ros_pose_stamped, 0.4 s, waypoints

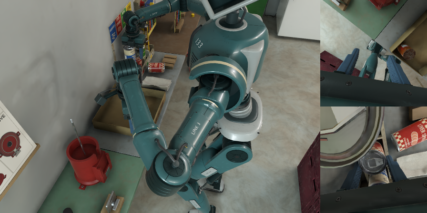R 475 -263 904, 0 -4 -100, -100 4 -1, 53. L 294 297 1045, 1 0 -100, 40 -92 0, 61. Base. Camera 50 829 1692, 19 -68 -71, -97 -24 -3
right_pose: {position: {x: 0.4746, y: -0.2627, z: 0.9038}, orientation: {x: 0.693, y: -0.720, z: 0.017, w: 0.013}}
right_gripper: {position: 0.0530}
left_pose: {position: {x: 0.2936, y: 0.2966, z: 1.0451}, orientation: {x: -0.979, y: -0.204, z: -0.005, w: 0.000}}
left_gripper: {position: 0.0613}
base: {forward: 0.0000, left: 0.0000, turn_left: 0.000}

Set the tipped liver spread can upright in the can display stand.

right_pose: {position: {x: 0.4746, y: -0.2627, z: 0.9028}, orientation: {x: 0.693, y: -0.720, z: 0.017, w: 0.013}}
right_gripper: {position: 0.0660}
left_pose: {position: {x: 0.2935, y: 0.2967, z: 1.0449}, orientation: {x: -0.979, y: -0.204, z: -0.005, w: 0.000}}
base: {forward: 0.0001, left: 0.0002, turn_left: 0.001}
